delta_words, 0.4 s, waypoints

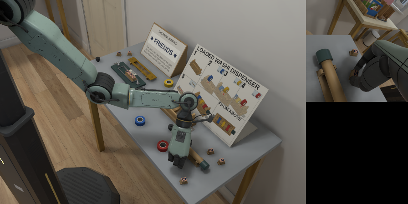R 126 972 665, 0 100 0, -31 0 -95, 5, tips 19 38 148, 21 72 150, 8 53 83, -13 49 74. Base. Camera 996, 1 69 73, 100 -1 0

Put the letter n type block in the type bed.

R up 10 away 1 close 5t501511497i501491497m500500495r500501496 B500500500
